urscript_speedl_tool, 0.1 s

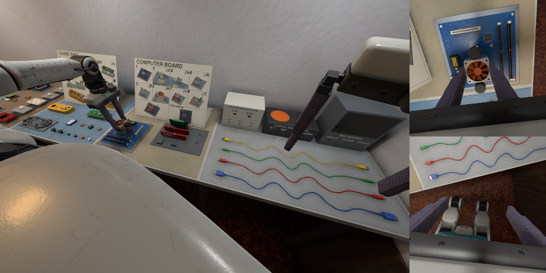R 220 198 129, 0 100 0, 79 0 -61, 128. L -416 434 508, 1 100 0, -28 0 -96, 50. Head 38 46. Camera 495, 0 73 69, 100 0 0

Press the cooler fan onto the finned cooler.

speedl(in_tool([0.000, 0.000, 0.000, 0.00, 0.00, 0.00]), a=5) # right
rq_move(0) # right
speedl(in_tool([0.000, 0.002, 0.023, 0.00, 0.00, 0.00]), a=5) # left
rq_move(176) # left
set_head([0.00, 0.00])
